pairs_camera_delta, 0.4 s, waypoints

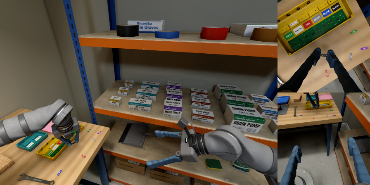R 63 221 515, -78 30 55, 32 -57 76, 124. L -338 248 658, -15 70 69, 84 -28 47, 16. Camera 602, 0 -87 -50

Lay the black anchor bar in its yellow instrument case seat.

L: position x=-68 y=-57 z=+91 rotation rx=-1.6 ry=-25.2 rz=-17.1 grip=-2
